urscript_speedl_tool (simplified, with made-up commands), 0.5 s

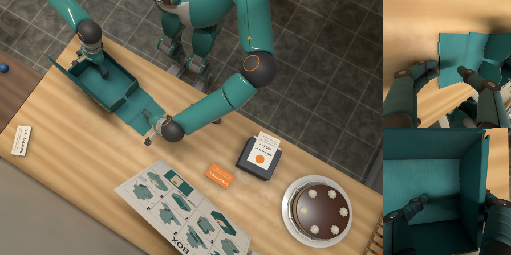R -381 1080 471, -25 97 -8, -74 -14 66, 77, tips 0 -46 144, 12 49 146, -12 49 146. L -150 1079 257, -38 87 32, -65 -50 58, 37, tips 0 29 146, 12 -26 146, -12 -25 146. Base. Camera 1105, -1 98 21, 100 1 0

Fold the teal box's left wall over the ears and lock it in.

right: speedl(in_tool([0.000, 0.000, 0.000, 0.00, 0.00, 0.00]), a=5)
right: rq_move(77)
right: set_thumb([0.000, -0.007, 0.002])
right: set_index([0.000, 0.000, 0.000])
right: set_middle([0.000, 0.000, 0.000])
left: speedl(in_tool([0.000, 0.032, 0.018, 0.00, 0.00, 0.00]), a=5)
left: rq_move(168)
left: set_thumb([0.000, 0.000, 0.000])
left: set_index([0.000, -0.004, 0.002])
left: set_middle([0.000, -0.004, 0.000])
set_base([0.000, 0.000, 0.000])
